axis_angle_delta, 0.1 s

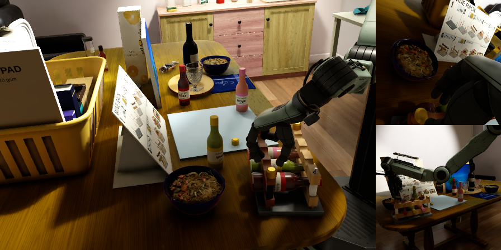R 732 186 166, 0 0 -100, 46 -89 0, 35, tips 20 29 148, 31 83 149, 9 83 150, -14 48 80. Base. Camera 1233 747 666, -39 -79 -47, -88 47 -6

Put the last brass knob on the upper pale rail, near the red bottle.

position: -1.3 -4.2 0.7; rotation: 0.00 0.01 1.00 4.5; gripper: 3.5; thumb: 0.0 0.0 0.0; index: 0.0 0.0 0.0; middle: 0.0 0.0 0.0; ring: 0.0 0.0 0.0
base: 0.0 0.0 0.0
